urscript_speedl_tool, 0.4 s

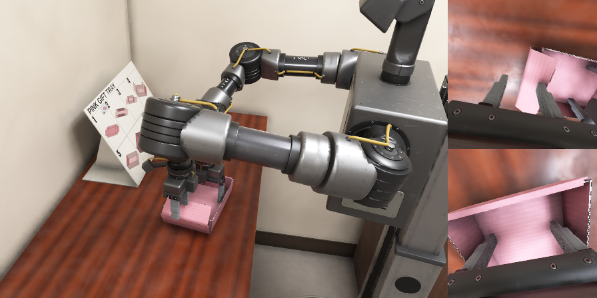R -18 816 996, 0 100 0, 94 0 -33, 96. L -79 738 838, 0 100 1, 30 -1 95, 52. Base. Camera 830, 3 54 84, 100 -6 0

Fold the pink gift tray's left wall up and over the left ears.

speedl(in_tool([-0.007, 0.028, -0.131, 0.00, -0.01, -0.01]), a=5) # right
rq_move(0) # right
speedl(in_tool([0.001, 0.051, 0.069, 0.01, 0.00, 0.00]), a=5) # left
rq_move(153) # left
set_base([0.000, 0.000, 0.000])
